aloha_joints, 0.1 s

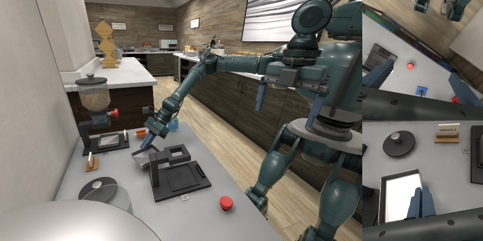R joints 95 63 -127 76 -104 17 30, 607 -481 62, 70 -1 -72, -1 -100 1, 2. L joints 112 1 -90 81 -69 94 -100, 410 -74 295, 0 0 -100, 0 100 0, 110. Torso joints 347. Base. Camera 861 41 461, -59 -67 -44, -75 66 1
[1.946, 0.026, -1.573, 1.407, -1.201, 1.638, -1.748, 1.00, 1.658, 1.106, -2.221, 1.330, -1.814, 0.292, 0.532, 0.02, 0.347, 0.000, 0.000, 0.000]

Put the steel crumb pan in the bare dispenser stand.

[1.946, 0.026, -1.575, 1.408, -1.202, 1.636, -1.747, 1.00, 1.591, 1.169, -2.090, 1.348, -1.440, 0.315, -0.020, 0.00, 0.348, 0.000, 0.000, 0.000]
